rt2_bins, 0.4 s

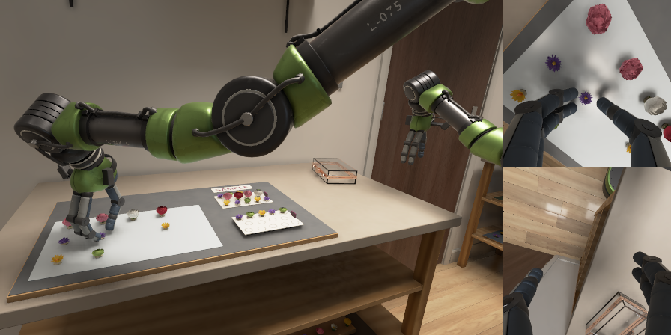R 559 -246 124, -1 0 -100, -42 91 0, 123, tips 0 -71 145, 12 70 146, -12 70 146. L 475 697 36, 0 0 -100, 74 -67 0, 25, tips 0 22 146, 12 -20 146, -12 -21 147. Base. Camera -140 607 337, 90 -35 -28, -35 -94 4

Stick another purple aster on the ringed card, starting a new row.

0 128 128 128 128 128 128 4 128 128 128 128 128 128 128 128 128 128 128 127 128 128 128 207 128 126 128 128 130 128 128 130 128 128 128 128
